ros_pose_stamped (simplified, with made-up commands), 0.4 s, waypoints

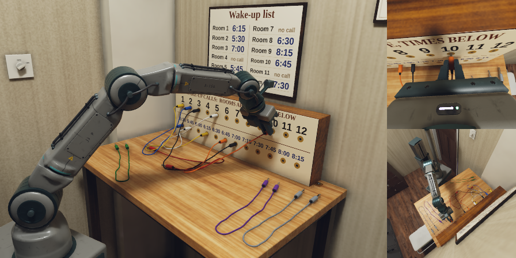R 642 -436 164, 61 -19 -77, -30 -95 1, 13. Camera -378 -719 497, 83 47 -31, 50 -87 2
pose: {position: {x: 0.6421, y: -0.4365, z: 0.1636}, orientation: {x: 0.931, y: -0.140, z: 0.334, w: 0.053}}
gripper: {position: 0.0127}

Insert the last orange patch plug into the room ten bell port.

pose: {position: {x: 0.6608, y: -0.4408, z: 0.1633}, orientation: {x: 0.927, y: -0.139, z: 0.345, w: 0.057}}
gripper: {position: 0.0000}
